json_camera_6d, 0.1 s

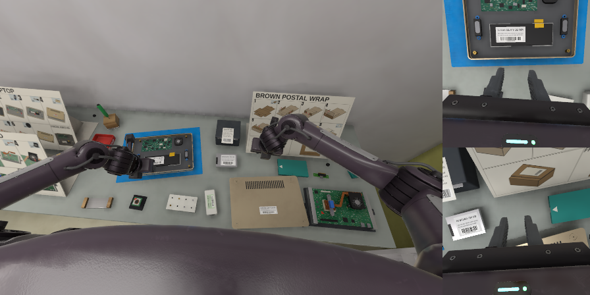R 174 18 780, 6 21 98, 98 16 -10, 28. L -295 82 740, 0 20 98, 100 0 0, 40. Base. Camera 813, 0 -52 -85
{"right": {"position": [0.174, 0.018, 0.780], "rotation": [0.178, -0.965, 0.193, 0.982, 0.162, -0.098], "gripper": 0.028}, "left": {"position": [-0.295, 0.082, 0.740], "rotation": [-0.004, -0.980, 0.200, 1.000, -0.003, 0.004], "gripper": 0.040}, "base": [0.000, 0.000, 0.000]}

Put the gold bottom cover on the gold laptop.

{"right": {"position": [0.174, 0.018, 0.780], "rotation": [0.178, -0.965, 0.192, 0.982, 0.161, -0.098], "gripper": 0.028}, "left": {"position": [-0.296, 0.083, 0.740], "rotation": [-0.004, -0.980, 0.200, 1.000, -0.004, 0.003], "gripper": 0.040}, "base": [0.001, -0.020, 0.000]}
